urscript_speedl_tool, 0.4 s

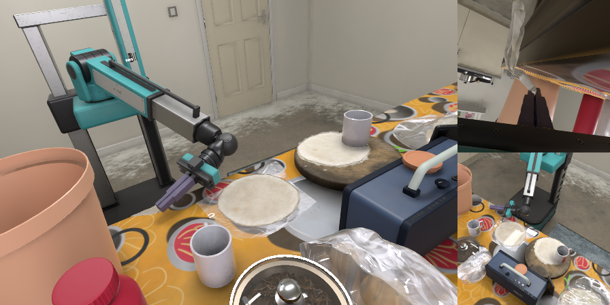R -236 456 553, -67 22 -71, 74 16 -65, 2. Camera 1246, -6 50 87, 99 12 0

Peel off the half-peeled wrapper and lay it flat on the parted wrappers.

speedl(in_tool([0.008, 0.015, 0.014, 0.19, 0.21, 0.12]), a=5)
rq_move(255)
